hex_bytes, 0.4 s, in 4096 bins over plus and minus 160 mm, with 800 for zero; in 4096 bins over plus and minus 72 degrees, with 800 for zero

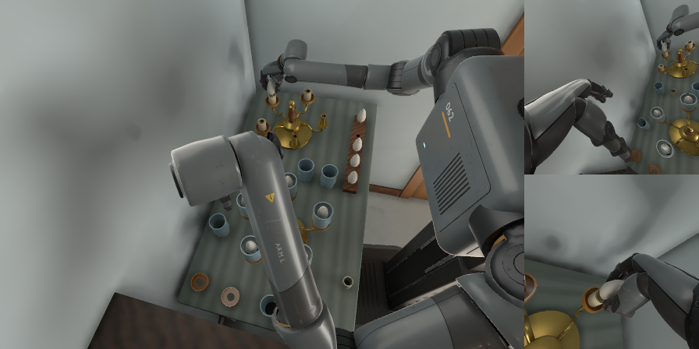R -32 846 910, 1 100 0, -78 0 63, 24, tips 13 26 123, 25 69 125, 6 65 124, -13 40 60. L -141 494 286, 0 100 0, 55 1 -83, 96, tips 17 13 122, 29 -106 123, 6 -107 125, -13 -40 67. Base. Camera 1018, -7 86 51, 100 8 0

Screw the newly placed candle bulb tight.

8048017F58097FDCD8F1480D8057F58008008008007F38067FF80D7E78008008008008008000008008008008008008008008008008008008007FF8007FE
